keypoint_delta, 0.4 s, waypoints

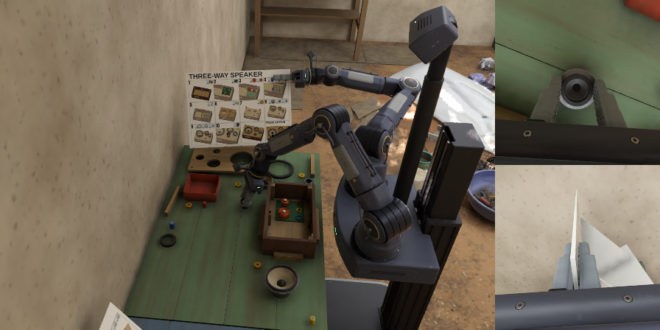R 121 842 1656, -100 0 -8, -7 50 87, 3. L -4 1163 1281, -33 94 -7, -21 0 98, 35. Base. Camera 1209, 0 61 79, 100 -1 0

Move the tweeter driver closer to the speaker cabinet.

R500501500500499504500494496 L500504500492500533506500465 B500500500
